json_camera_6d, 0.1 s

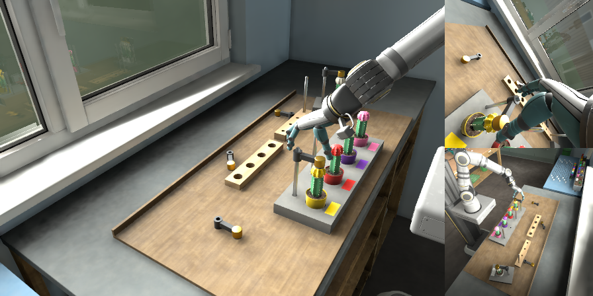R 197 4 815, 15 76 63, -81 -27 52, 81, tips 13 -7 104, 20 86 105, 5 88 106. Base. Camera 615, -5 -86 -52
{"arm": {"position": [0.197, 0.004, 0.815], "rotation": [-0.565, 0.586, -0.581, -0.812, -0.270, 0.518], "gripper": 0.081, "thumb": [0.013, -0.007, 0.104], "index": [0.020, 0.086, 0.105], "middle": [0.005, 0.088, 0.106]}, "base": [0.000, 0.000, 0.000]}

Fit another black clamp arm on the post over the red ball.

{"arm": {"position": [0.181, -0.008, 0.802], "rotation": [-0.474, 0.602, -0.643, -0.873, -0.221, 0.436], "gripper": 0.073, "thumb": [0.013, -0.001, 0.104], "index": [0.020, 0.079, 0.105], "middle": [0.005, 0.082, 0.105]}, "base": [0.000, 0.000, 0.000]}
